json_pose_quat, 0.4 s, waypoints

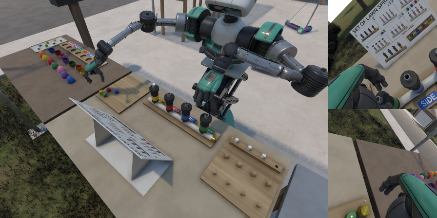R 691 -473 107, 0 -1 -100, 69 -72 1, 59, tips 15 10 125, 24 84 126, 7 84 125, -10 40 66, -22 39 59. L 506 138 193, 0 1 -100, -100 5 0, 32, tips 15 -23 124, 24 -70 125, 6 -70 125, -10 -40 66, -21 -39 60. Base. Camera 991 375 699, -48 -48 -73, -67 74 -3
{"right": {"position": [0.691, -0.473, 0.107], "rotation": [0.005, 0.929, 0.371, 0.000], "gripper": 0.059, "thumb": [0.015, 0.010, 0.125], "index": [0.024, 0.084, 0.126], "middle": [0.007, 0.084, 0.125], "ring": [-0.010, 0.040, 0.066], "little": [-0.022, 0.039, 0.059]}, "left": {"position": [0.506, 0.138, 0.193], "rotation": [0.004, -0.689, 0.725, 0.006], "gripper": 0.032, "thumb": [0.015, -0.023, 0.124], "index": [0.024, -0.070, 0.125], "middle": [0.006, -0.070, 0.125], "ring": [-0.010, -0.040, 0.066], "little": [-0.021, -0.039, 0.060]}, "base": [0.000, 0.000, 0.000]}

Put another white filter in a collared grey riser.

{"right": {"position": [0.691, -0.473, 0.106], "thumb": [0.016, 0.009, 0.125], "little": [-0.022, 0.040, 0.059]}, "left": {"position": [0.493, 0.286, 0.159], "rotation": [0.002, -0.788, 0.615, 0.007], "ring": [-0.010, -0.041, 0.066], "little": [-0.021, -0.039, 0.059]}}
